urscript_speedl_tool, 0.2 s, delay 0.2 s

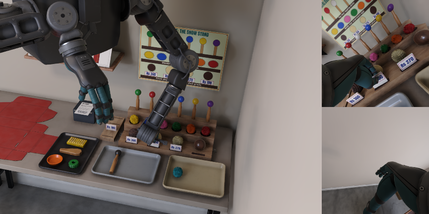R -132 503 791, 0 100 0, 68 0 -73, 96, tips 15 -12 123, 21 106 124, 4 106 125, -13 107 122. L 39 1102 1443, 0 95 31, -19 30 -93, 0, tips 16 -49 121, 21 -64 126, 4 -65 125, -10 -40 66. Base. Camera 1170, 4 53 85, 100 -7 0

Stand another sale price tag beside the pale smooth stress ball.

speedl(in_tool([0.000, 0.000, 0.000, 0.00, 0.00, 0.00]), a=5) # right
rq_move(0) # right
set_thumb([0.000, 0.000, 0.000]) # right
set_index([0.000, 0.000, 0.000]) # right
set_middle([0.000, 0.000, 0.000]) # right
set_ring([0.000, 0.000, 0.000]) # right
speedl(in_tool([0.001, 0.004, 0.007, 0.01, 0.12, -0.03]), a=5) # left
rq_move(255) # left
set_thumb([0.000, 0.000, 0.000]) # left
set_index([0.000, 0.000, 0.000]) # left
set_middle([0.000, 0.000, 0.000]) # left
set_ring([0.000, 0.000, 0.000]) # left
set_base([0.000, 0.000, 0.00])
